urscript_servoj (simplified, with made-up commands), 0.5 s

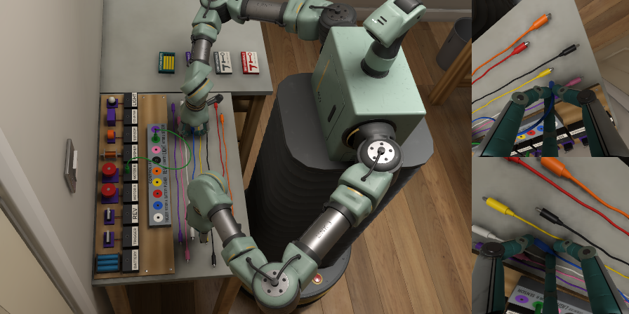R joints 74 35 -99 111 -139 97 141, 423 -151 17, 0 -5 -100, 1 100 -5, 29, tips 0 -38 146, 13 7 146, -13 8 147. L joints 76 48 -92 117 -135 101 129, 424 217 74, 0 0 -100, 1 100 0, 0, tips 0 12 147, 4 -4 145, -5 -5 146. Torso joints 389. Base. Camera 534 718 1297, -16 -51 -85, -99 10 12
right: servoj([1.2910, 0.6080, -1.7290, 1.9459, -2.4322, 1.6945, 2.4556])
right: rq_move(202)
right: set_thumb([0.000, -0.038, 0.146])
right: set_index([0.013, 0.007, 0.146])
right: set_middle([-0.013, 0.008, 0.147])
left: servoj([1.3321, 0.8309, -1.5984, 2.0472, -2.3563, 1.7668, 2.2462])
left: rq_move(254)
left: set_thumb([0.000, 0.012, 0.147])
left: set_index([0.004, -0.004, 0.145])
left: set_middle([-0.005, -0.005, 0.146])
set_torso([0.389])
set_base([0.000, 0.000, 0.0000])

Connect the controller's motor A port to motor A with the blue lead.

right: servoj([1.2891, 0.6105, -1.7271, 1.9455, -2.4305, 1.6912, 2.4541])
right: rq_move(212)
right: set_index([0.009, 0.005, 0.146])
right: set_middle([-0.010, 0.006, 0.147])
left: rq_move(255)
left: set_thumb([0.000, -0.002, 0.139])
left: set_index([-0.009, 0.005, 0.135])
left: set_middle([0.009, 0.005, 0.136])
set_base([0.000, 0.000, 0.0002])
